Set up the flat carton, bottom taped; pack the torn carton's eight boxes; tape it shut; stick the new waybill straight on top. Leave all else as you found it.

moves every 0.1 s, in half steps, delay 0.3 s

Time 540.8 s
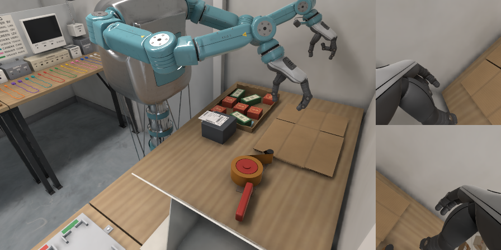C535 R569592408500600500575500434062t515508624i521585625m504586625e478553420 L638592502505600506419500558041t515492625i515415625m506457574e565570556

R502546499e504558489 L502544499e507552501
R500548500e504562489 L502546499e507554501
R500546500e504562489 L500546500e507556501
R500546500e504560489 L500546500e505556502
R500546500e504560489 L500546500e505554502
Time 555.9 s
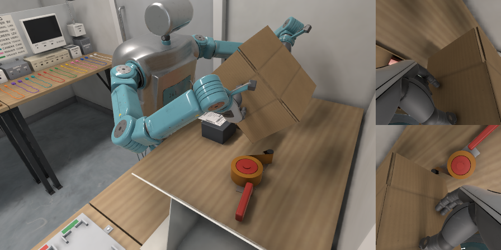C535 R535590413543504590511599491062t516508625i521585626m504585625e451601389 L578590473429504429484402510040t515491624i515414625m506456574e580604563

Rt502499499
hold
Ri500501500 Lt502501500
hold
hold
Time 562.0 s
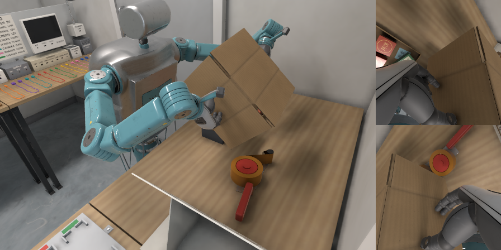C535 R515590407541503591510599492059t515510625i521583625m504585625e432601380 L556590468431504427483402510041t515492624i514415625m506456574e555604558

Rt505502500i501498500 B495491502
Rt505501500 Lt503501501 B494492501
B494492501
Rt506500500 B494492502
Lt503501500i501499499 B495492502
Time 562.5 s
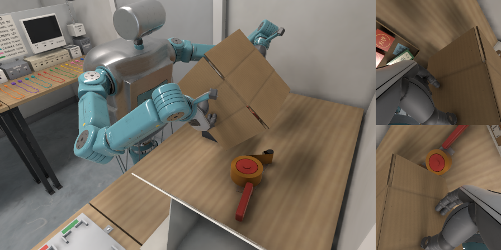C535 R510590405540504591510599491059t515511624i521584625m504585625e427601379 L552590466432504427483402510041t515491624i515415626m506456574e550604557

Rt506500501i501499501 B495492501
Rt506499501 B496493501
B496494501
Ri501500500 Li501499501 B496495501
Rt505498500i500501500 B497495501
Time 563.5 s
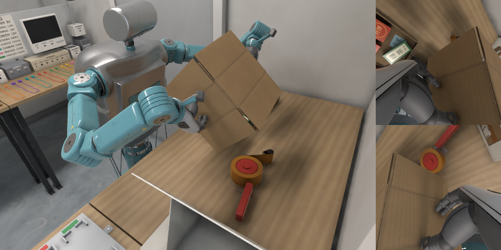C535 R503590403540504592511599492060t516510624i521583625m504585625e420601376 L544590465433504426483402510040t516491624i515414625m506456574e541604555

Rt504497500
Ri501504500 Li501501500 B498498500
Rt504496500i501505500 Lt502503501 B497496500
B497495501
Ri501506500 B497495501
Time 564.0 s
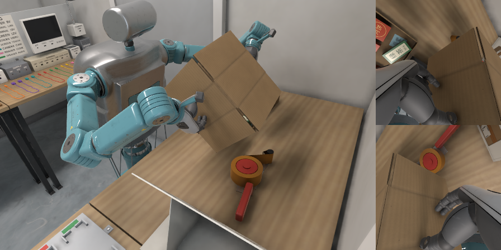C535 R503590403540503592511599492060t516509625i521583625m504585625e420601375 L543590465433504426483402510040t516490624i515414626m506456574e541604555

Rt504495500 Lt503502500 B496494501
Ri501506501 B496493501
Ri501507501 B495493502
B495492502
Rt504493500 B495492502
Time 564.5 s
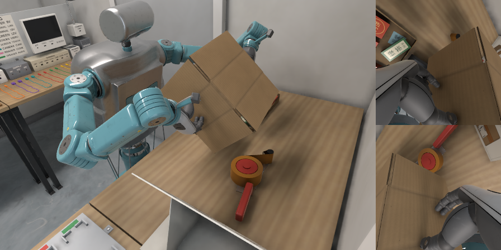C535 R500590402539503592511599492060t515510624i521583625m504585625e417601374 L541590464433504426483402510041t515491625i515415625m506456574e538604554

Ri501507500 Li502500500 B494492501
Rt504492501 B494491501
Rt504492500 B494491502
Rt504492500i500506499 B495491502
Rt504492500 B495492501
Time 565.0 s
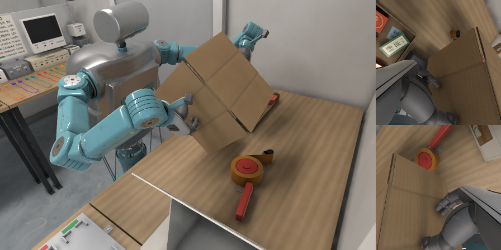C535 R496590400539504592511599491060t515510624i521585626m504585625e413601372 L536590463434504425483402509041t516491624i515415625m506456574e533604553

Ri500505499 B495492501
Ri501504500 Li501499501 B494492502
B495492502
Rt505497500i501503500 B496493501
B496494501
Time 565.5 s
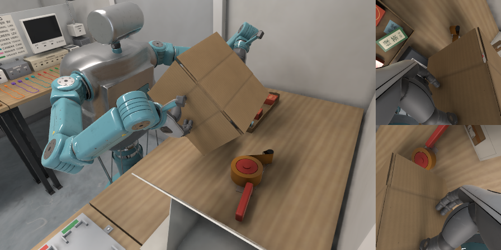C535 R491590399538504592511599492065t515506624i521587625m504585625e409601370 L531590461434504425483402509041t516492624i516415625m506456574e527604552

Rt505499501i501502500 B496495501
Rt505500501 B497496501
Rt505501501i501501500 Li501500500 B498497501
Rt505502500
Li501500500 B499499500
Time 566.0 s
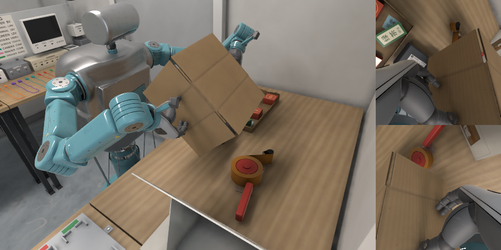C535 R488590398538504593511599492067t515504624i521587625m504585625e406601369 L527590460434504425483402509040t516491624i515414626m506456574e523604551

Rt505503500i501500501 Li501500500 B498497500
Rt505504500 Li500501500 B493489502
R507500521i501499501 Lt502503500 B485476504
Rt504504501i500498501 B477464506
Rt504504501i500497500 B472457508
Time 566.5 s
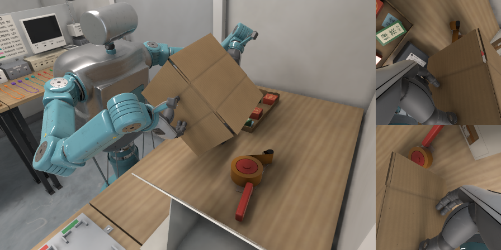C535 R487590398538503593511599492067t515505624i521588625m504585625e404601368 L526590460434504425483402509040t516491624i515414625m506456574e521604551

Rt504505501i500496500 B472457508
Ri501496500 B475462507
Rt504506500i501495500 B482472506
Rt504507500 B491485503
Li502500501
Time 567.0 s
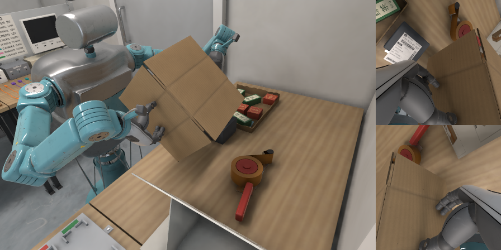C535 R468590391535503593511599492067t515505624i521588625m504585625e387601360 L506590455436504423483402509041t516491624i514414625m506456574e500604545

Rt504508500i501494500
Rt504509500i501493500
hold
Rt505510501i500492501 Lt502503501
Ri500491501 Li501501501
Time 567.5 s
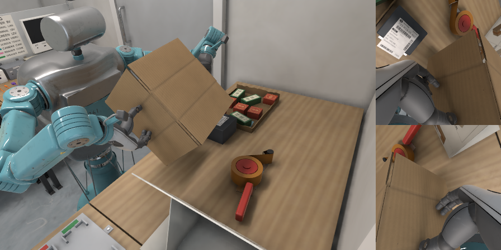C535 R461590388535503594511599492067t515505624i521588625m504585625e380601356 L499591452437505422483402508040t516491624i515414625m506456574e491604542

Rt505511501
Ri500490500 Li501501500
Rt505511500i500489500
Rt505512500
R507502523496498501500i500490500 L484500480
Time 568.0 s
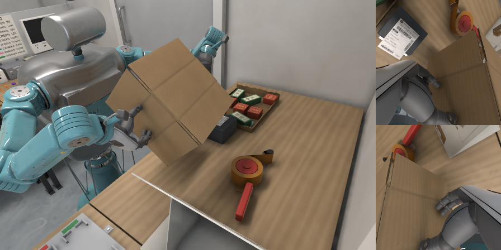C535 R461590388535503594511599492066t515506624i521588626m504585625e380601356 L499590452437505422483402508040t515490624i515414626m506456574e491604542

R503508520498498505500t506512500i500490500 L479506474501504502500t503503500
R498516516502500512500 L474514465503504507500
R492524512507502519500 L471524458508504516500t503503500
R486532508511504524500 L467530453513506523500
R480538503515506528500 L463538448517506528500i502500500
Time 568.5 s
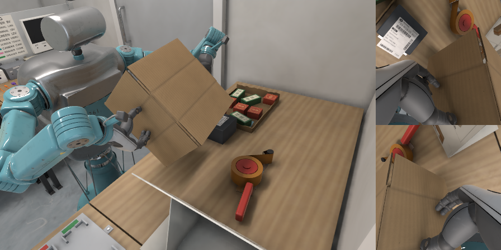C535 R461591388535504594510599492063t514508624i521585625m504585625e380601356 L498591452437504423483402508041t515491624i515415625m506456574e491604542

R476544499519508533500t507509500 L459544443520504531500
R473546496521508537500 L456550442524504534500
R473546496520508540500i501492500 L455552440524506536500
R473546496520508540500t508509500 L457552439524506536500i501498501
R473546496519508538500t508508500 L455552440524506534500t502501501
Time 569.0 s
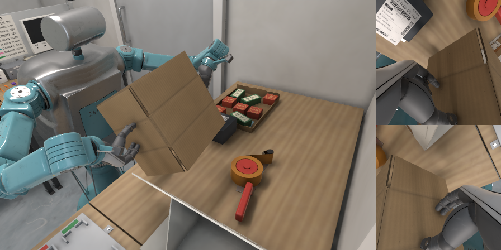C535 R453601382542499591485598509061t514509624i521585625m504585625e374605355 L494600444435499424509401493041t516493624i515416625m506456574e492607534

R474546495519508538500 L456552442523506532500
R480544499516506535500t507507500 L458550447520506529500t502501500
R491546505509502524500 L465552458514504520500t501501500i500498500
R501546513505500513500t505506501 L470548467508504510500
R507540519 L477540474i500498500
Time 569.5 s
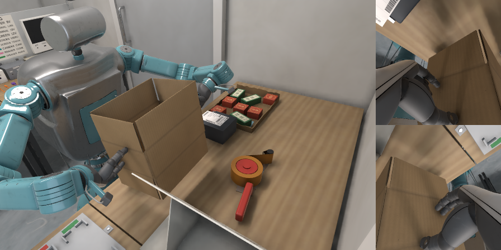C535 R443612375552497586455584530060t516510624i522585626m504585625e366609354 L488614434434495425539412472041t517492625i516416626m506456574e490612522

R512530521t503505501 L479528478t500501500
Rt503504500i499495499
R514506520t504504500i499497500 L479504480i500497500
R514504520i500499500
Rt504506500i500501500
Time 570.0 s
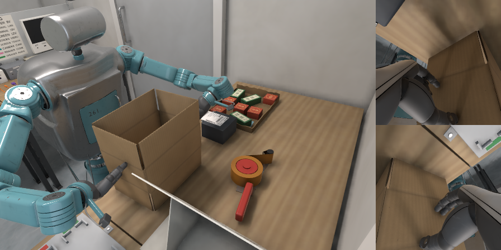C535 R441622373554497584449579535059t516509625i521581625m504585625e363612355 L486624432435494424546417467041t517492624i515415625m506456574e488617518

Ri500502501m500501500
Ri501503501 Lt502500500
Rt504506500i501504501e507484495 Lt502500501
Ri501505501e502472493
Ri501506501e501470491
Ri501507500e503470492
Ri501507500e504470494
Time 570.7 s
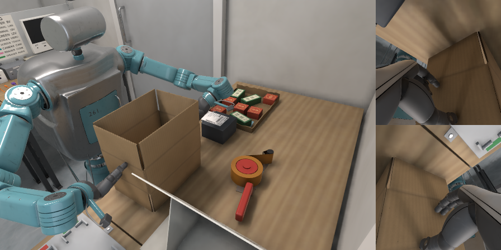C535 R441622373554498584449579534060t515508624i521580625m504586625e363611354 L486625431435494424546417467041t517491624i515414625m506456574e488617518

Ri502508500e507470495
Ri502508500e509476496
Rt504504500i502509500
Rt504503500
Ri502509500
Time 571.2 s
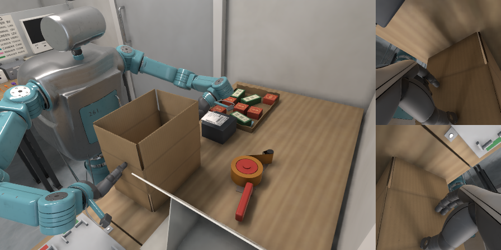C535 R441622373554497584449579535059t515510624i520582625m504586625e361603352 L486625431435494424546417468040t517491624i515414625m506456574e488617518

Rt504502501i502509501
Ri502510501 Lt501502500
R508504516t502502501i501498501m500496500 L485496484t500497500i500504500
R495500498t501501500i500497500m500495500 L499494503t499496500i500505500
R482494481496494495500t501500500i500498499m500495500 L512488519496506495500t498495500
R478484470485490482500t500499500i499497499m500495500 L522484530486510482500i500505500
R483478472476484466500i500495500m500495500 L521478526475514469500t499497500i500505500
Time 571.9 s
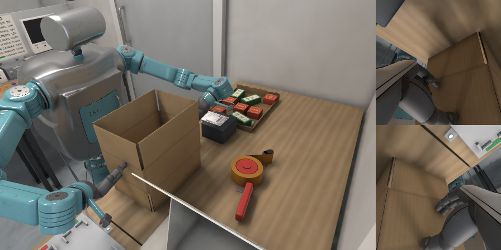C535 R441622373554498584449579534060t515510625i521585626m504585625e361601352 L486625431435494424546417467040t517491624i515414625m506456574e488617518

R492474486469478454500i500495500m500495500 L511472513466520457500t500497500i500505500
R501472497464474445500i500495500m500495500 L502470499459524449500t500497500i500505500
R505472502461472442500i500495500m500495500e481482496 L500470496458524446500t500496500i500505500
R505472502461474442500i500495500m500495500e477480496 L500468496458524446500t500496500i500505500
R503470503463474442500i500495500m500495500 L499468496458524447500t500496500i500505500
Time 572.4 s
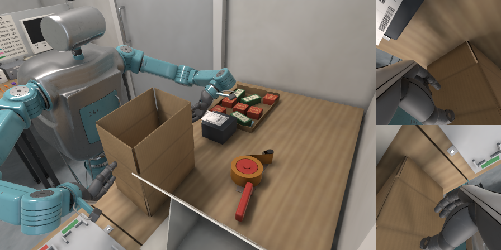C535 R437618368544500590465592517054t515509625i521578625m504577625e359599351 L489620437426496433525406478030t515485624i515422625m506456574e489614521

R503468501463474442500i500495500m500495500 L496466495456524448500t500496500i500505500
R503470503463472442500i500495500m500495500 L496466495456524448500t500496500i500505500e503490518
R503470503463474442500i500495500m500495500 L499468496458524447500t500496500i500505500
R503470503463474443500i500495500m500495500 L497466497458524446500t500496500i500505500
R501470504463474443500i500495500m500495500 L497466497456524446500t500496500i500505500
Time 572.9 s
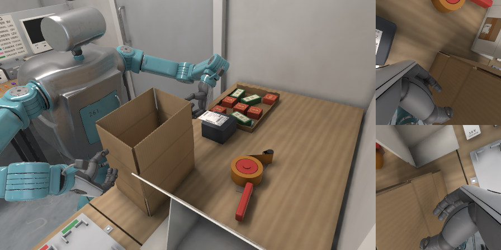C535 R437611368524516596518596480047t515509625i521571625m504569625e353595351 L488612436415513450475405517022t515480624i515430625m506456574e491611523

R502468506463474442500i500495500m500495500 L497468497456526448500t500496500i500505500
R502470506463474443500i500495500m500495500 L495468498459524449500t500496500i500505500
R501472504467476446500i500495500m500495500 L495470498462522452500t500495500i500505500
R500476504471478453500i500495500m500495500 L496474500465520460500t500495500i501505500
R499482503477482464500i500494500m500495500 L496480501473516468500t500495500i501505500
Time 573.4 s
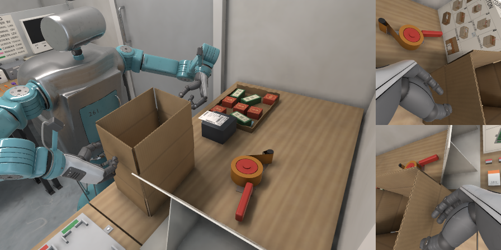C535 R438604369515537592565566463040t515509625i521564625m504562625e346595351 L488605436416535458446436554013t515475624i515436625m506456574e491611528

R501488502484488474500i500494500m500495500 L498486501481510477500t500495500i501505500
R501494502i500494500m500495500 Lt500495500i501505500
Rt500513499i500494498m500497499 Lt499495500i500505500
R500500500500500500500t500506500i500498500m500499500 L500500500500500500500t500495500
Rt500509500i500499500m500499500 Lt500495500
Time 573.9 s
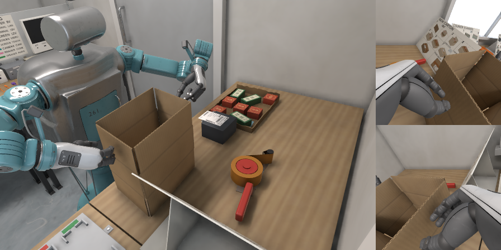C535 R438598370517555582592521467031t515509625i521555626m504554625e341595352 L487598436426554459442480579002t515467624i516444626m506456574e490613530

Rt500509500 Lt500495500
Rt500510500 Lt500498499i500502499
Rt500509500 Lt501495498i501504499m500500498
Rt500508500 Lt500496498i500503499
Rt500508500 Lt500495499i500501500
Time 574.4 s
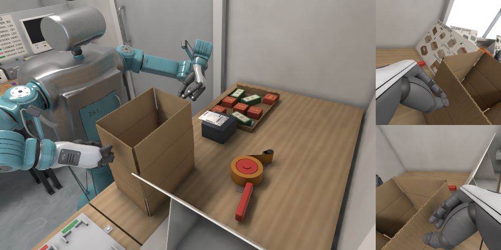C535 R438598370518555582592519467017t515519625i521551626m504551625e341596352 L487598435427554459442481579000t515461625i517449625m506456574e490613530

Rt500507500 Lt500494499i500503499m500500498
Rt500507500 Lm500500498
R506500504498498501500t500507500 L488500492502498499500m500500497
R521498516495492504500t500506500 L461500472507492497500t501495498
R534500532487490511500t500506500 L442500454515488490500i501504499
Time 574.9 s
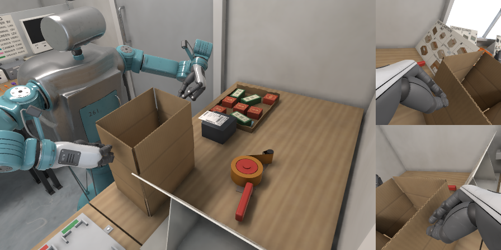C535 R438598370518555582592519467003t515532625i521551625m504550625e341596352 L487598435427554459442481579000t515461625i517449625m506456572e490613530

R541506551475494518500t500507497i499496498m500498499e566482494 L444504442527492481500t501496498m500500499
R542516563464498524500t501516494i499491496m500495498 L453516439536496476500i501503499
R540532564461500526500t501508497i500498499m500498499 L457530439539500474500
R535548553461500526500t501505499i500500501m500501500 L465548447541500473500t500496499i500500499
R526560539459500527500t501504499i500501501 L473562459541500473500t500496499i500498500m500500501
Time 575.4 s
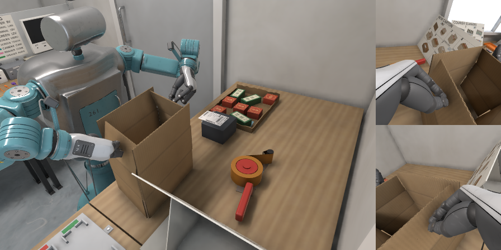C535 R444599376509564576592523469000t515539625i521548625m504550625e351594351 L478599428433564461436477573000t515461625i517451625m506456569e491608522

R519568527459500527500m500502501 L481568473539500474500m500500502
R509570513461500526500 L489570489539500474500
R501566502462500523500i500499499 L500566500537500475500t500496498m500500502
R492558490464500523500 L508558510536500476500e491470471
R489550483467500521500e524490508 L510548515534500478500e493458481
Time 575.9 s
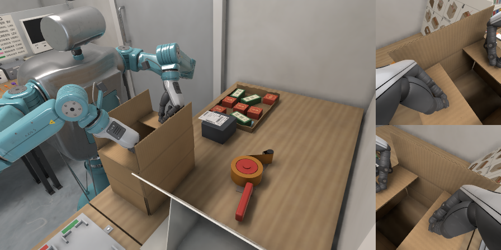C535 R450611386491587549586532460000t514539625i521550625m505546623e369590352 L471611417451587488429469563000t515463625i518452624m506456569e489597502

R488540481471500520500 L514536518530500482500t501491497i501501499e495456487
R489526483478500515500 L514526518522500485500t502480493i503513494m500500498e495466491
L509518513512500493500t504470487i505524486m500500497
R500496500503500497500i500498499 L500500500497500503500t505466483i507528483m500500497
R508476516524500484500 L490478485477498518500t506468485i506525485m500500497
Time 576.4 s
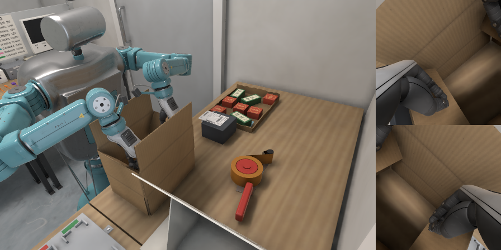C535 R448624383473594520579534449000t514540624i521550625m505547623e378588354 L473624420470594516422466553000t515463624i518452625m506457571e486588494

R515452522541500473500 L486452480458498531500t507468484i506528483m500500497
R511428517552500467500 L491428487449500535500t507468484m500500497
R505410507548500469500t501504499 L495412493452500531500t506473487i505523487m500500497
R501396504534502478500 L499396496466500524500t506482492i504515492m500500497e511484530
R501404504519500488500 L499404496482500514500t506492497i502506497m500500497
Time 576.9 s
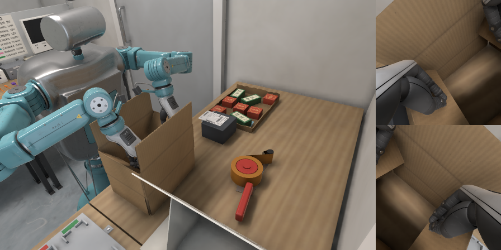C535 R450621385479593530582534453000t514540624i521550625m504549624e375589354 L472621418464593507424467556000t511459623i517453624m506457566e488588498

R501444504 L499442498t505508503i500489504m500499497
Lt505508504i500489505m500498499
Lt504507503m500499503
R500500500 Li500492504m500500505
Li501493503m500501504
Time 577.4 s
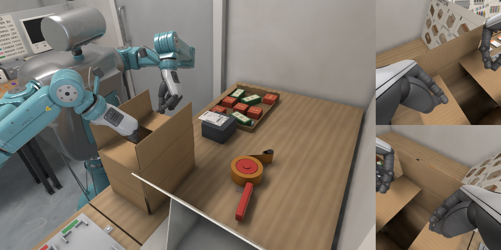C535 R451599387494584553587531461000t515541624i521550625m504549625e371586352 L470599416449584484430470565000t509451620i519461620m506456562e490585504

R500498500 L498498501t504506502m500501503
R507478495502502495500 L483478500492498501500t503506502
R516450492503504490500 L461452500483496500500t503506502i501493503
R539430489504506488500e525466510 L440430506475492501500m500500501
R565422490505506485500t500503499 L423424512470488501500
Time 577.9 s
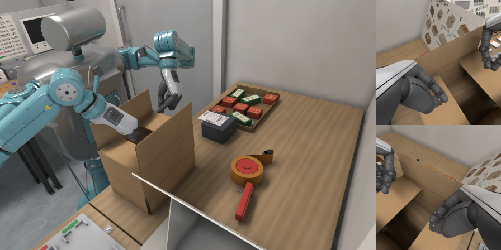C535 R451599387494584554587531461000t515541624i521550625m504549625e371586352 L470599416449584484430470565000t509452620i520458622m506456566e490585504

R594442487505506485500 L405442520468486500500t502504501i501496501
R612472485503506486500 L385474523468488500500
R608510486502506489500t501504499 L389508517473490502500
R590536493502506489500 L409536509479492502500
R556554500 L446554499488496502500t502492498i501508497m500500501
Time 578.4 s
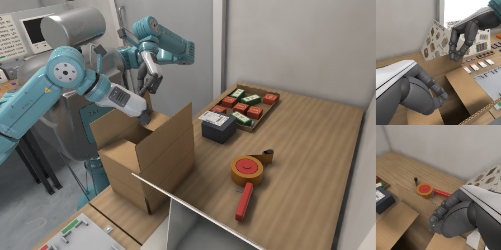C535 R465582385506582557588523459000t514541624i521550625m504549625e380579356 L453583418451578461424485563000t509455621i521453624m506456568e490581506

R520562507t501503499 L481560490t504480491i504520490m501500500e500532494
R486546525 L514542475t505473486i504527484m500500498
R461520538 L537520462t504483491i505517490m500500497
R445512541e450508476 L553526454t504495498i503504498m500500497
R436522535t500502499 L564530456t503505503i503493504m500500497
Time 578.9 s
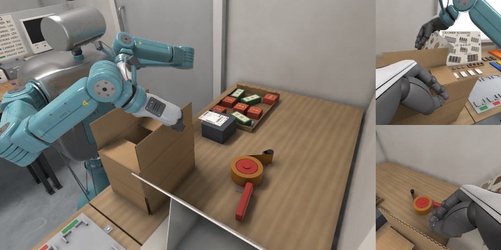C535 R484591384513580558588518456000t515541624i521551625m504549625e391583361 L434591418454570446421494561000t510452620i521456623m506456568e489586501

R435534527 L566540470t503508504i503489505m500500497
R442544516t499502499i499494498m500499499 L561550481t502503503i504493503m500499497
R452552503i499492498m500497499 L554554494t501500500i505497501
R461558494 L543554507t499507503i503491504m500499498
R474554489t501506498m500497499 L532548511t498506502i503493504m500500502
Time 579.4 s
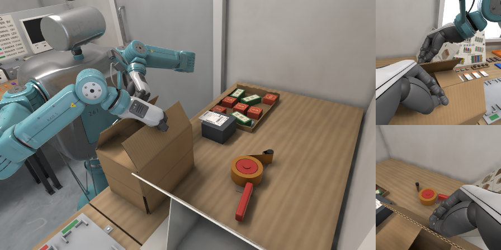C535 R471596393515580558588516455000t516544623i522553626m504550625e380587355 L447596410453570446421494561000t511450619i520463619m506456563e490591504

R484546487t502507498m500498499 L523542510i502492504m500501505
R492530490t502509497i499494497 L513530506t497504501i501496502m500501506
Rt502510497m500499500 L507514502t497503501i502498501m500501505
R505490502t502511496i499493497m500499500 L496488495t497502500i502499500
R516466509t502510497i499494498 L485460489t497501500i502500500e499464475
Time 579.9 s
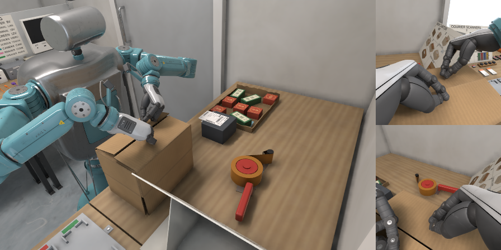C535 R462607392514580558588516456000t514541624i521550625m504548624e369593352 L456608410453570446421494561000t512451620i523457622m506455563e491600512

R524438491t501502499i500499499m500502501 L478436509t499500500i501501500
R525424458i500499499 L480422542t501498499i500503499
R509416439t501501499 L496416562t502497499i499506497
R488416436 L514418565t503498500i498502499
R483442455m500499500 L515444546t503498500i499502499
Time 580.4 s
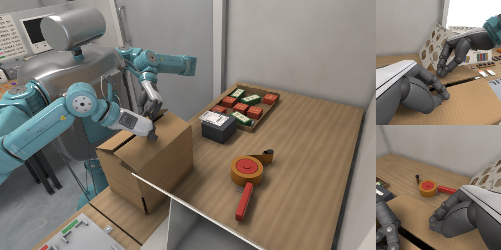C535 R464601392513580558588517456000t514542624i521550625m504549624e373591353 L453601410453570446421494561000t510451620i524456622m506456568e492595509

R491478482 L507476519t502499500i499501500m500500498
L503496501t501507503i497494502m500500497
Lt501508504i497493503
Lt501507503m500499500
R500492500499500498500 L500494500m500500501
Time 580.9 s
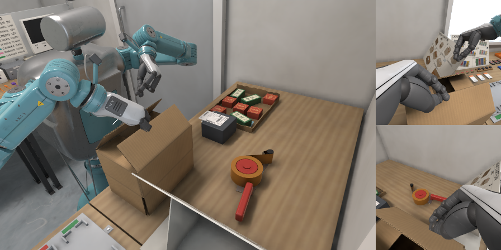C535 R463585380513580558588517456000t515541623i521551625m504549625e375584354 L454585423453570446421494561000t512449619i523458622m506456568e493587517

R498480501e502490506 L498482501499500498500i500498501m500500502e494492496
R496464501t500503500i500498500e507482512 L496466501e487486494
R497452503e510472515 L496452501t502505501i501497501e483476494
R499446503e513466517 L498446501e483470494
R502446499t501503499e513462517 L502446499e484466493
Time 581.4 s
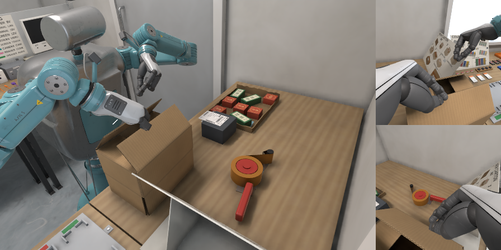C535 R463584380514580558588517456000t515541623i521551625m504549625e375583354 L454584423454570446421494561000t510453621i520454624m506456567e493586516

R502456499i499497499e508466514 L502456499e487468499
R501464502e502470512 L500464500e487472501
R500466500e501470513 L500466500e488474502
R500460500e503466514 L500462500e487470501
R500464500e502466512 L500462500e487470501
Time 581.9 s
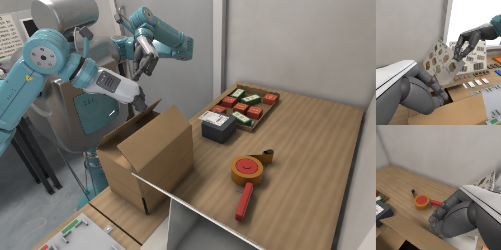C535 R463570380514580558588516456000t515541624i521551626m504549625e378574358 L454570423454570446421495561000t510454621i521454623m506456567e489578515

R500466500e502468512 L500464500e487472501
R502462499e505468513 L502462499i501498501e487472499
R502462499e506466515 L502462499t501503501e487472499
R502466499i500498499e506468515 L502464499e487472499
R501472497e503472514 L502470499t501498500i500503499m500500501e487478499
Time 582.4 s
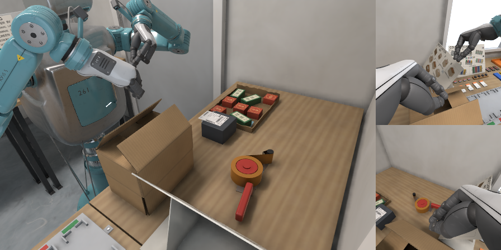C535 R463560380514580558588517456000t514541624i521551626m504549625e379565362 L454560423454570446421495561000t510456621i521452624m506456567e485570515

R502482499e507484512 L501484497t503485494i501517492e488490496
R502496499t501502499e507498508 Lt504474487i504526485m500500499e493502494
L502502499501500502500t504479489i507521488m500500497
R502500499 L502500499t505491496i504507496
R500496500500500500500 Lt503505502i503490505m500500497
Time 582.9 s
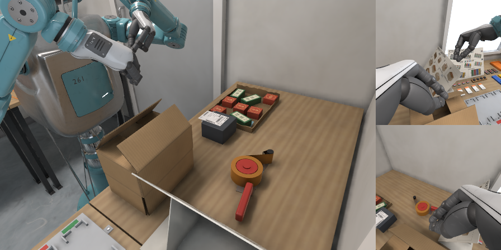C535 R463552380514580558588516456000t514541624i521551625m504549625e380558365 L454552423454570446421495561000t510457622i522452624m506456568e482564515

Lt502512506i502483508m500500497
Lt502511506 B502499499
Lm501500500 B509494495
Lm500500502 B519486488
Lt502493497i502507497m500501503 B530477481
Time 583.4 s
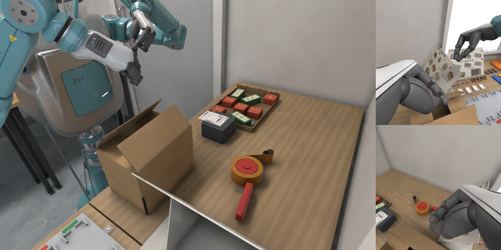C535 R463552380514580558588517456000t515541624i521551625m504549625e381558366 L454552423453570446421494561000t509450618i520460620m506456565e482565514

Lt504479490i503520490 B539470475
Lt506472485i503526485m500500499 B545465472
Lt505480489i504519488m500499498 B547464471
Lt505491497i505507496m500500497 B547464471
Lt504501502i503495502m500500497 B543467472
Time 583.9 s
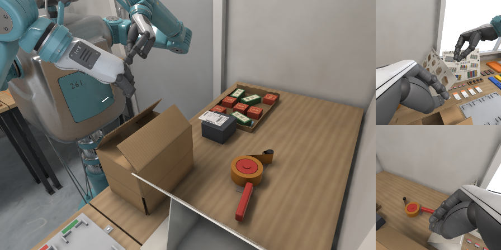C535 R462552360517580557586517451000t515541624i521551625m504549625e379558351 L456552404451570449424494565000t510451620i521457622m506456566e488565494

Rt501503499 Lt503508506i502488505m500500497 B537472476
Ri500497499 Lt503511506i502485505 B529478482
Rt501503500 Lm500501500 B519486489
Lm500501503 B507494495
Lm500501504
